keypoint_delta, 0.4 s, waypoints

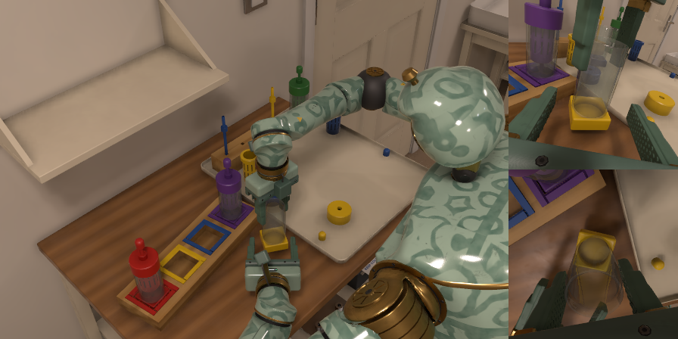R 8 900 884, 0 100 0, 78 1 63, 54. L 6 934 821, 2 13 99, 100 0 -2, 78. Base. Camera 1017, -2 66 75, 100 4 0

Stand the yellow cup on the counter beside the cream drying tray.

R499522500508500504490501494 L500500500500500501500500501 B500500500
